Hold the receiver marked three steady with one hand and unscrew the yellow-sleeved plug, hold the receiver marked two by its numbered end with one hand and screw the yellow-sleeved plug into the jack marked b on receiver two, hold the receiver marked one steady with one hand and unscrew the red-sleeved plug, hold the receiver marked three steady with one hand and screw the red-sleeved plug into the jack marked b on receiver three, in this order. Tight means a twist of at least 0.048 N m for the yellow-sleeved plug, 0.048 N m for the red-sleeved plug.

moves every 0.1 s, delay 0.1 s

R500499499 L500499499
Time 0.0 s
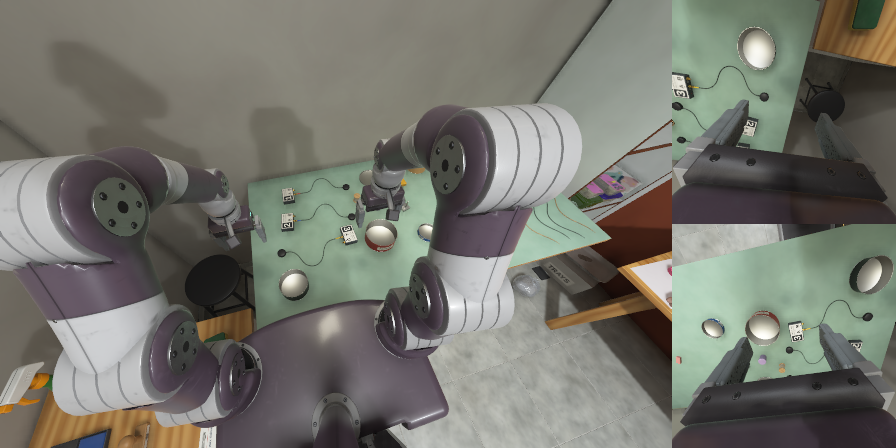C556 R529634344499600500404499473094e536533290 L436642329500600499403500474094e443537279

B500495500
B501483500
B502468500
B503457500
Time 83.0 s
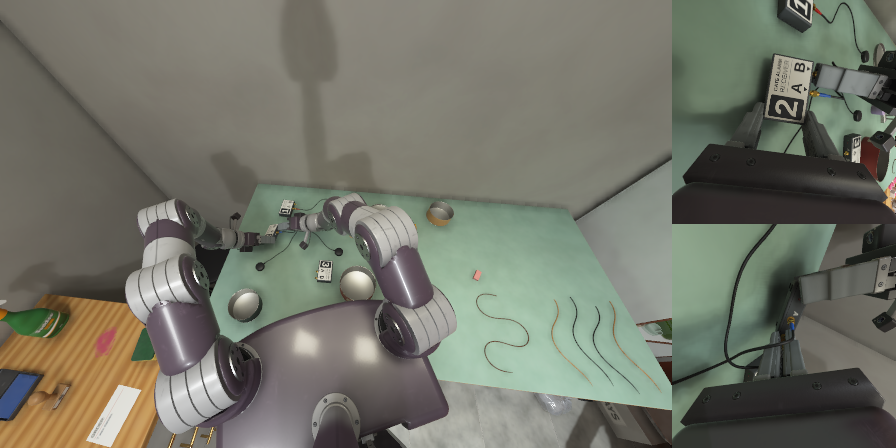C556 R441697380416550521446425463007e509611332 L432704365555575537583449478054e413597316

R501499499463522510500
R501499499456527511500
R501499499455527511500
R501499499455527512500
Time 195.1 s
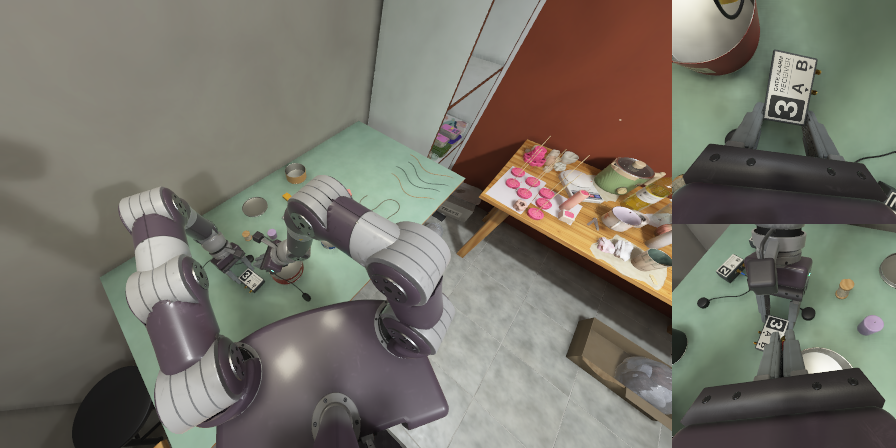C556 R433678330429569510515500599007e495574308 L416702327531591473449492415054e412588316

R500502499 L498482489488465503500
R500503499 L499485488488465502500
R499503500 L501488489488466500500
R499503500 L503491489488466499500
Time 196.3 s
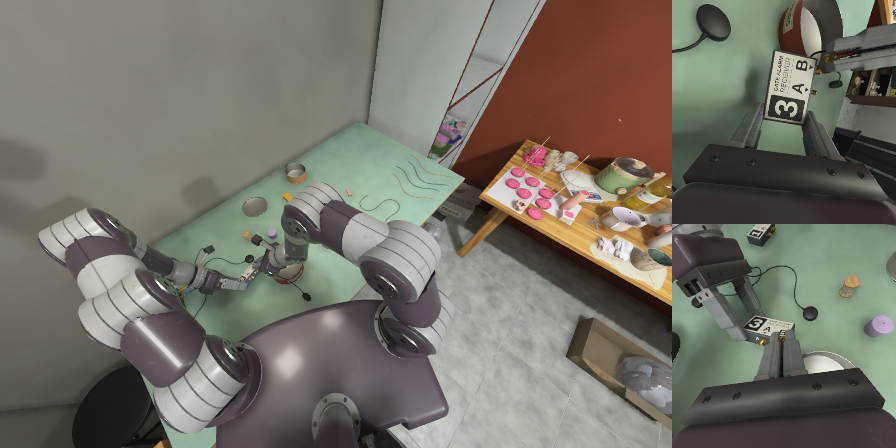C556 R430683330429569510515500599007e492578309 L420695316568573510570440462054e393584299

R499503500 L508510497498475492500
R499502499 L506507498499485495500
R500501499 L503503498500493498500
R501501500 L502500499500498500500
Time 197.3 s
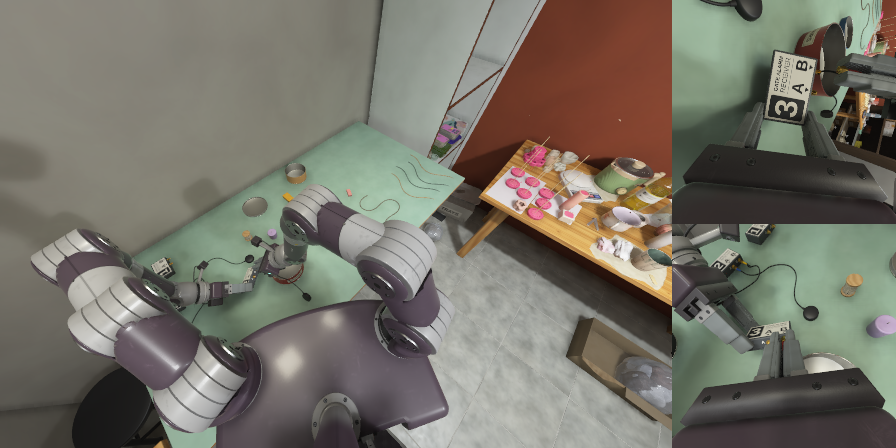C556 R430685330429569511515500599007e491580310 L423699315569566530571431489054e387591293

R504506498
R505509497501500501500
R504510498502500500500
R502508499
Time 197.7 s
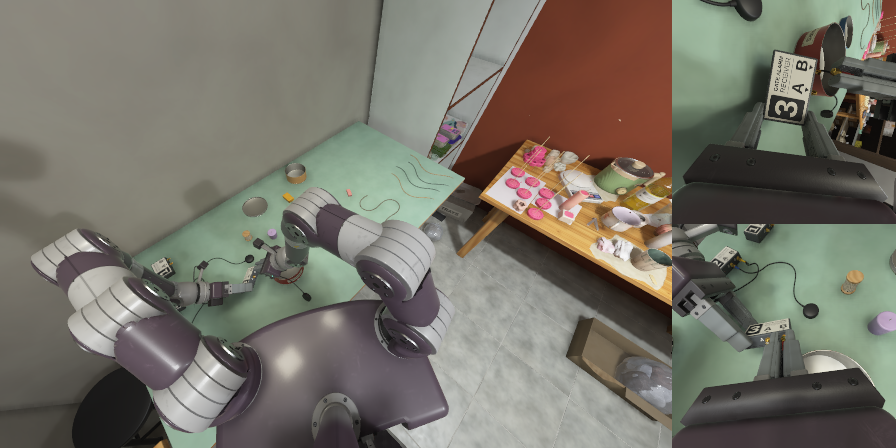C556 R431688330428568512515499599007e491583310 L423699315569566530572431489054e387591293

R500504499
R499502499
hold
hold
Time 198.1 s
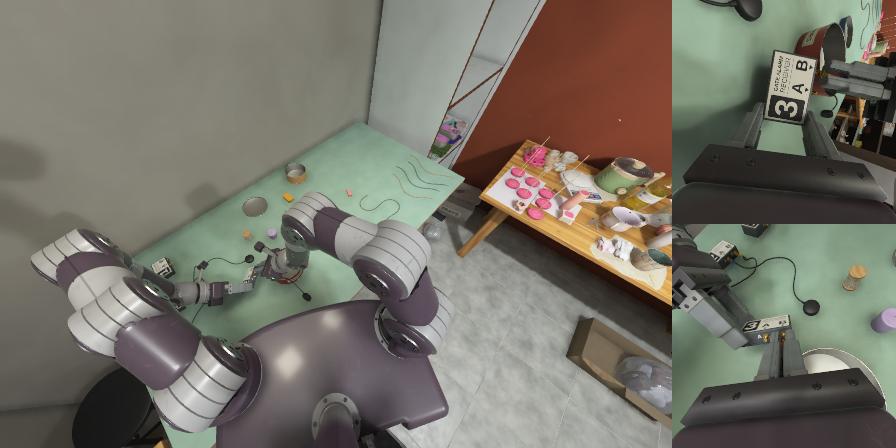C556 R430691330428569513516498599007e490585310 L423699315569566530572431489054e387591293

hold
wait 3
R501500500501498501500
R500501500502497501500
R500501500504495500500
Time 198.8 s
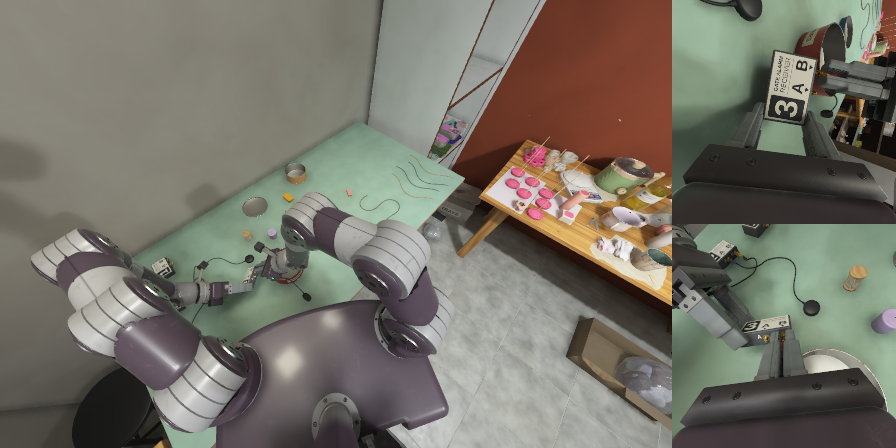C556 R430691330428568512514497599007e490586310 L423699315568566530572431489054e387591293

R501501500506494499500
R501500499508493498500
R501500499509492498500
R500500499509492499500
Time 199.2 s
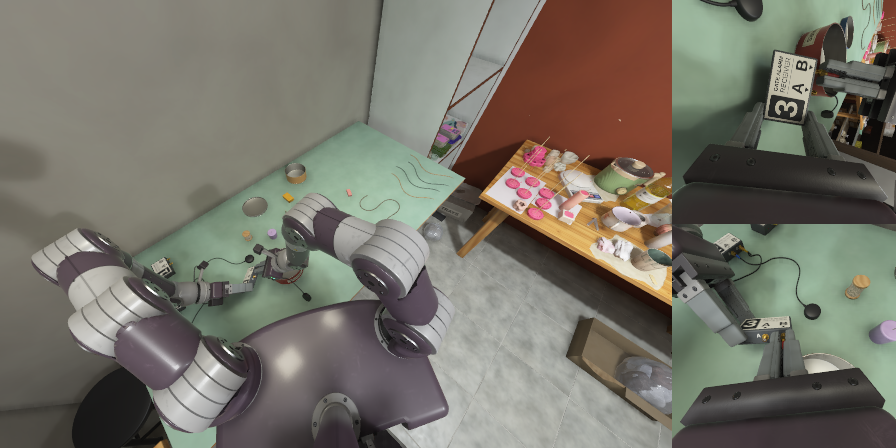C556 R430691330428568512506489599007e490587310 L423699315568566530572431489054e387591293

R500501500506495499500
R500500500492507501500
R500500499477521504500
R500500499470528505500
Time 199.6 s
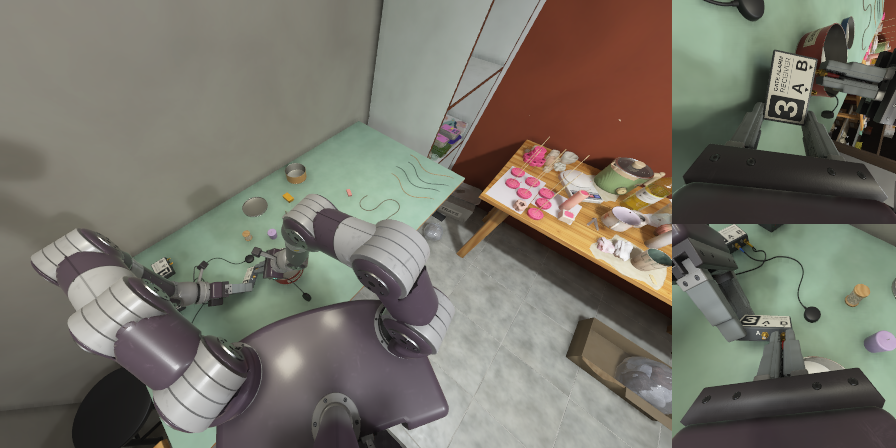C556 R429692330428568512503487599007e490587310 L422700315568567530572431490054e387591293

R500500499469529505500
R500500498469529505500
R500499498471528505500
R502498498482517503500
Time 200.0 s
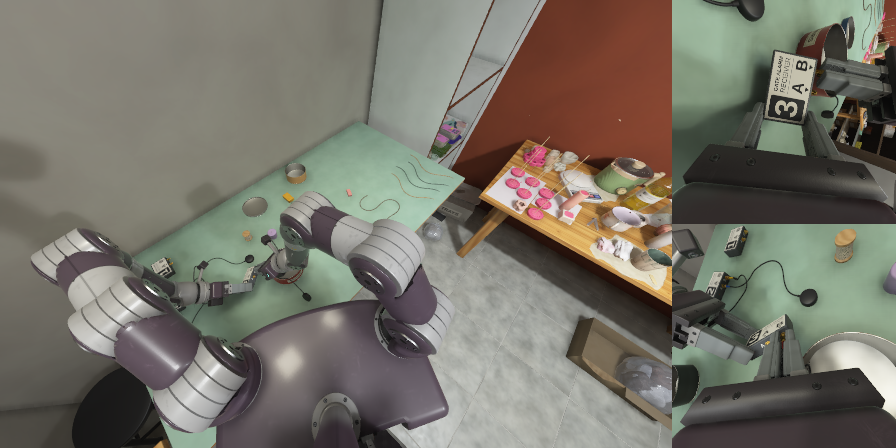C556 R429692330428568512544532584007e489586311 L422700315568567530572431490054e387591293

R503497499
hold
hold
hold
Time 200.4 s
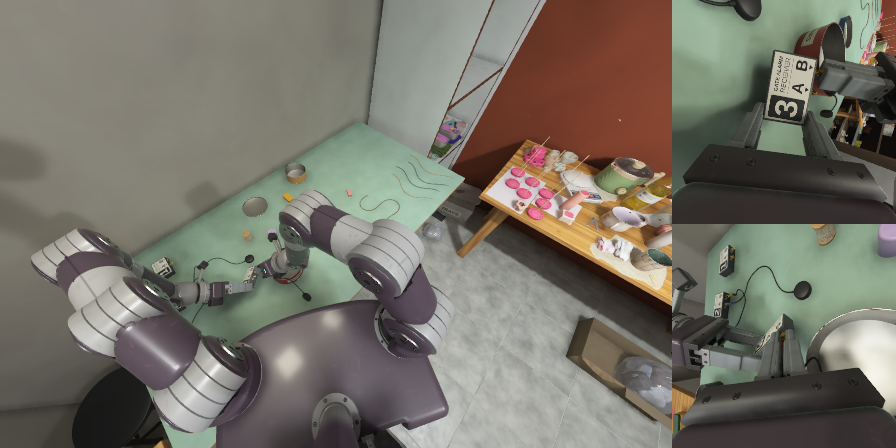C556 R430691330428568512554546570007e488586311 L423699315569566530571431489054e387591293

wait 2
R502498499
R503498499501499500500
R503498499508492499500
R502498499516485498500
R502498499519482497500
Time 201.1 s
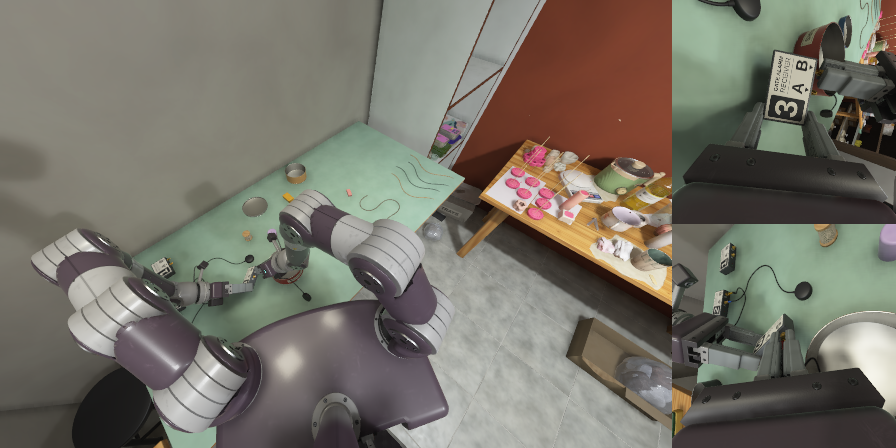C556 R430691330428568512551542575007e489586311 L423699315569566530571431488054e387592293

R502498499518483497500
R502499500512489498500
hold
hold
